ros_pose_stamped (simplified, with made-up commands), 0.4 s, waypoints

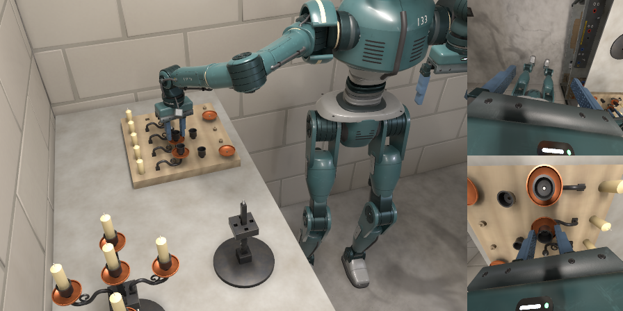R 74 -653 959, 0 -5 -100, 41 -91 5, 37. L 417 -4 1257, 0 0 -100, 0 -100 0, 110. Base. Camera 1214 -563 1780, -77 7 -63, 10 99 -2
right_pose: {position: {x: 0.0737, y: -0.6531, z: 0.9592}, orientation: {x: 0.978, y: 0.207, z: -0.004, w: 0.026}}
right_gripper: {position: 0.0367}
left_pose: {position: {x: 0.4168, y: -0.0037, z: 1.2570}, orientation: {x: 1.000, y: 0.001, z: 0.000, w: 0.000}}
left_gripper: {position: 0.1100}
base: {forward: 0.0000, left: 0.0000, turn_left: 0.000}

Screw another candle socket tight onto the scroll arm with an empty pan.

right_pose: {position: {x: 0.0735, y: -0.6531, z: 0.9591}, orientation: {x: 0.977, y: 0.213, z: -0.001, w: 0.026}}
right_gripper: {position: 0.0000}
left_pose: {position: {x: 0.4167, y: -0.0037, z: 1.2573}, orientation: {x: 1.000, y: 0.001, z: 0.000, w: 0.000}}
